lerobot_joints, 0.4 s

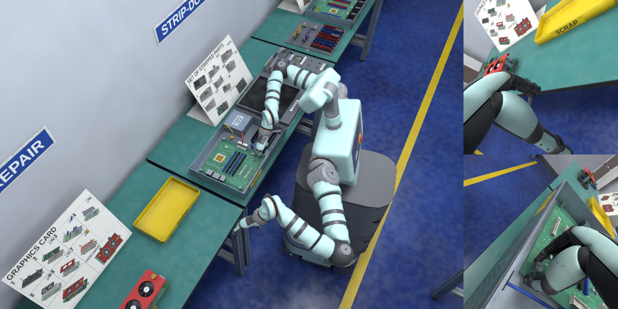R joints 99 45 -81 124 84 -59 49, 390 47 26, 0 -2 -100, 25 97 -2, 10, tips 13 24 104, 13 56 105, 6 36 58. L joints -43 68 72 138 100 -96 78, 318 489 113, 0 0 -100, -87 -50 0, 81, tips 13 10 103, 18 -89 104, 3 -90 105. Torso joints 143. Base. Camera 81 1095 1511, 24 -54 -80, -94 -33 -6
{"right_j1.pos": 99.1, "right_j2.pos": 45.4, "right_j3.pos": -80.7, "right_j4.pos": 124.5, "right_j5.pos": 83.6, "right_j6.pos": -58.5, "right_j7.pos": 48.5, "right_grip.pos": 12, "right_thumb_x.pos": 12.7, "right_thumb_y.pos": 23.5, "right_thumb_z.pos": 104.0, "right_index_x.pos": 12.7, "right_index_y.pos": 55.7, "right_index_z.pos": 105.0, "right_middle_x.pos": 5.6, "right_middle_y.pos": 36.4, "right_middle_z.pos": 58.3, "left_j1.pos": -43.5, "left_j2.pos": 68.1, "left_j3.pos": 72.2, "left_j4.pos": 137.8, "left_j5.pos": 100.0, "left_j6.pos": -96.1, "left_j7.pos": 77.8, "left_grip.pos": 100, "left_thumb_x.pos": 12.7, "left_thumb_y.pos": 10.3, "left_thumb_z.pos": 103.3, "left_index_x.pos": 17.8, "left_index_y.pos": -89.1, "left_index_z.pos": 104.3, "left_middle_x.pos": 3.4, "left_middle_y.pos": -89.5, "left_middle_z.pos": 105.2, "t1.pos": 142.7, "forward.pos": 0.0, "left.pos": 0.0, "turn_left.pos": 0.0}

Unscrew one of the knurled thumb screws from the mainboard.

{"right_j1.pos": 107.0, "right_j2.pos": 35.6, "right_j3.pos": -86.0, "right_j4.pos": 130.1, "right_j5.pos": 77.9, "right_j6.pos": -93.8, "right_j7.pos": 124.0, "right_grip.pos": 13, "right_thumb_x.pos": 12.7, "right_thumb_y.pos": 23.0, "right_thumb_z.pos": 104.1, "right_index_x.pos": 12.8, "right_index_y.pos": 55.8, "right_index_z.pos": 105.0, "right_middle_x.pos": 5.7, "right_middle_y.pos": 36.3, "right_middle_z.pos": 62.0, "left_j1.pos": -43.5, "left_j2.pos": 68.1, "left_j3.pos": 72.2, "left_j4.pos": 137.7, "left_j5.pos": 100.0, "left_j6.pos": -96.0, "left_j7.pos": 77.7, "left_grip.pos": 100, "left_thumb_x.pos": 12.7, "left_thumb_y.pos": 10.3, "left_thumb_z.pos": 103.3, "left_index_x.pos": 17.8, "left_index_y.pos": -89.1, "left_index_z.pos": 104.3, "left_middle_x.pos": 3.4, "left_middle_y.pos": -89.5, "left_middle_z.pos": 105.2, "t1.pos": 142.6, "forward.pos": 0.0, "left.pos": -0.1, "turn_left.pos": 0.0}
